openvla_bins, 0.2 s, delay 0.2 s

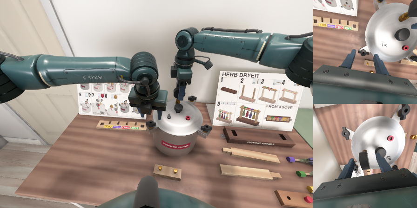R 99 -50 540, 0 76 65, -2 65 -76, 63. L -19 40 464, 4 58 82, 98 12 -14, 52. Base. Camera 568, 0 -76 -65

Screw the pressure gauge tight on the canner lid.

128 128 128 128 100 104 146 127 131 131 128 127 127 122 128 128 128
